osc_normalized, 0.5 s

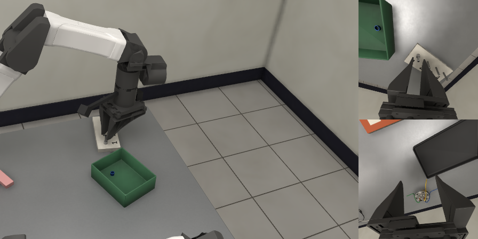R 399 -297 127, 3 3 -100, 4 100 4, 75. L 433 313 49, -6 -3 -100, -39 92 0, 22. Camera 243 -576 853, 31 71 -63, 95 -30 13

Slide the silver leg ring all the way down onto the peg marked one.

[0.000, 0.000, 0.000, 0.000, 0.000, 0.000, -1.00, -0.003, 0.000, 0.230, 0.000, -0.005, 0.000, -1.00]
